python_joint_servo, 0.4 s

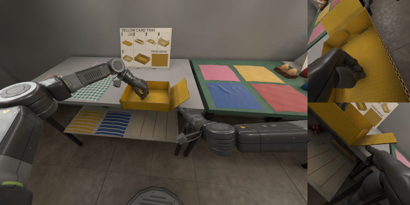R joints 104 47 -111 137 25 -70 93, 453 -103 829, 26 8 -96, 93 25 27, 96, tips 15 -12 123, 28 142 99, 4 106 125, -12 107 122, -28 104 102. L joints 101 36 -93 71 120 -62 -52, 600 132 855, 2 -1 -100, -18 98 -1, 0, tips 14 -54 120, 22 -45 122, 3 -50 123, -12 -51 121, -28 -53 109. Torso joints 183. Base. Head 6 36. Camera 160 8 1267, 70 9 -71, 10 -99 -2
right.servo_j([1.820, 0.822, -1.936, 2.392, 0.429, -1.219, 1.624])
right.gripper.move(0.096)
right.move_thumb(0.015, -0.012, 0.123)
right.move_index(0.028, 0.142, 0.099)
right.move_middle(0.004, 0.106, 0.125)
right.move_ring(-0.012, 0.107, 0.122)
right.move_little(-0.028, 0.104, 0.102)
left.servo_j([1.755, 0.626, -1.625, 1.247, 2.091, -1.075, -0.907])
left.gripper.move(0.000)
left.move_thumb(0.014, -0.054, 0.120)
left.move_index(0.022, -0.045, 0.122)
left.move_middle(0.003, -0.050, 0.123)
left.move_ring(-0.012, -0.051, 0.121)
left.move_little(-0.028, -0.053, 0.109)
torso.move(0.183)
base.move(0.000, 0.000, 0.000)
head.move(0.106, 0.627)

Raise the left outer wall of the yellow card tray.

right.servo_j([1.836, 0.776, -1.904, 2.388, 0.470, -1.253, 1.630])
right.move_index(0.025, 0.148, 0.091)
right.move_middle(0.004, 0.105, 0.125)
right.move_ring(-0.012, 0.106, 0.121)
right.move_little(-0.028, 0.104, 0.103)
left.servo_j([1.738, 0.624, -1.632, 1.238, 2.088, -1.076, -0.916])
left.move_thumb(0.011, -0.043, 0.123)
left.move_index(0.025, -0.050, 0.125)
left.move_middle(0.002, -0.052, 0.126)
